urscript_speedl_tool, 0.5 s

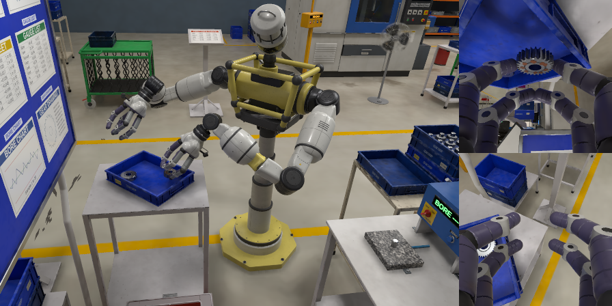R -604 855 1719, -60 67 -44, -59 0 81, 54, tips 29 -40 235, 29 39 234, -29 39 234, -29 -40 235. L -282 936 1475, -67 73 -17, 23 -1 -97, 62, tips 30 43 234, 29 -45 234, -29 -10 225, -29 10 225. Camera 1063, 2 49 87, 100 -4 0

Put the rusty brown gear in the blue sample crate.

speedl(in_tool([0.000, 0.000, 0.000, 0.00, 0.00, 0.00]), a=5) # right
rq_move(187) # right
set_thumb([0.000, 0.000, 0.000]) # right
set_index([0.000, 0.000, 0.000]) # right
set_middle([0.000, 0.000, 0.000]) # right
set_ring([0.000, 0.000, 0.000]) # right
speedl(in_tool([-0.048, -0.082, 0.062, 0.02, 0.11, 0.03]), a=5) # left
rq_move(195) # left
set_thumb([0.000, 0.000, 0.000]) # left
set_index([0.002, 0.000, 0.000]) # left
set_middle([0.000, 0.000, 0.000]) # left
set_ring([0.000, 0.000, 0.000]) # left
